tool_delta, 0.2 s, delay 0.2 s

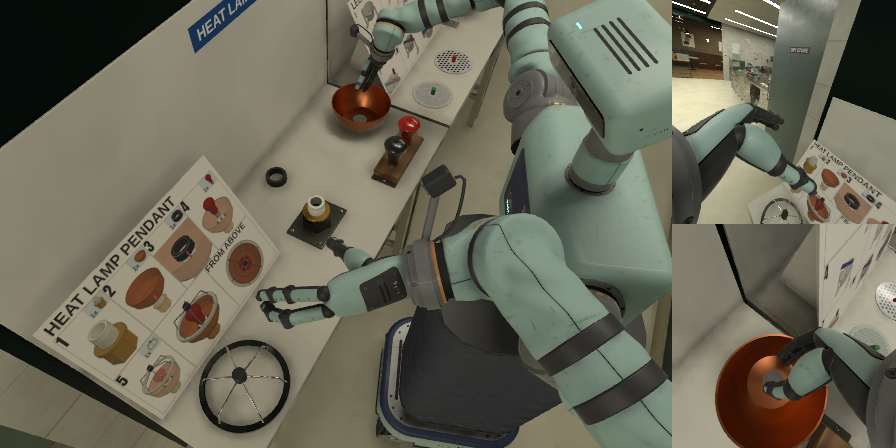R 71 840 1023, -48 79 -38, 32 56 76, 36, tips 13 15 105, 18 64 105, 3 63 105. L -34 421 223, -67 53 52, 66 13 74, 81, tips 13 10 103, 18 -89 104, 3 -89 105. Base. Camera 935, 0 83 56, 100 0 0

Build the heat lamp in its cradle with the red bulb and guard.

R467509463493517524501t500500500m500500500 L500500499500500500500 B500500500
